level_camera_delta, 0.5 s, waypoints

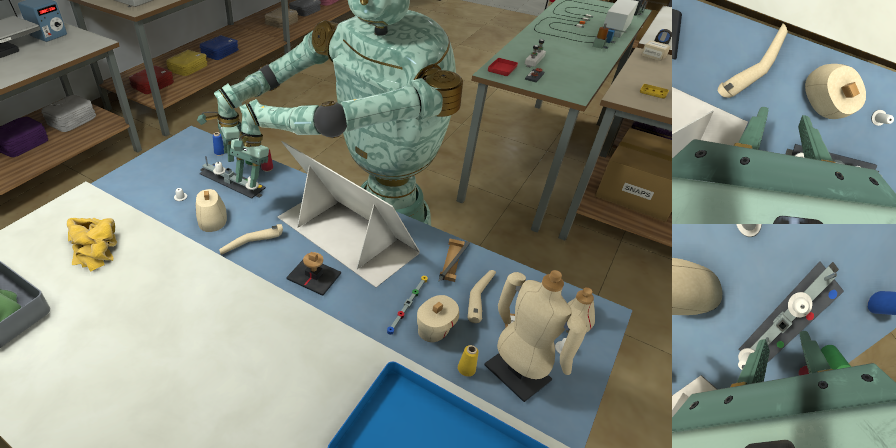R -371 1017 1527, -12 99 -3, -38 -2 92, 44. L -283 983 1326, -18 94 -30, -86 0 51, 44. Base. Camera 1135, 0 66 75, 100 0 0

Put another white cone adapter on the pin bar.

R336539413490532532500 L500500500500500500500 B500500500
